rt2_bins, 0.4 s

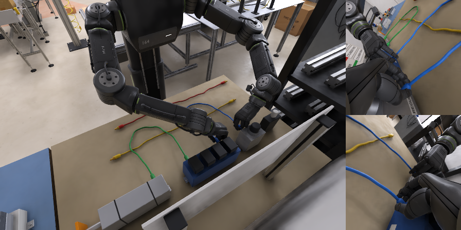R 584 5 893, 20 3 -98, 0 100 3, 7, tips 13 29 104, 21 48 105, 5 50 105, -8 33 52, -17 33 47. L 587 134 893, 21 -5 -98, 4 100 -5, 8, tips 13 -28 103, 20 -48 105, 6 -49 104, -8 -34 52, -17 -33 47. Base. Camera 828 -323 1505, -57 30 -77, 51 86 -4

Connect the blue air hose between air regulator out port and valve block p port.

0 136 125 128 127 114 142 255 128 129 126 128 126 128 128 127 128 128 128 126 127 128 126 136 130 128 128 112 114 255 128 128 129 128 128 128 128 128 128 128 128 125 127 127 126 128 128 128
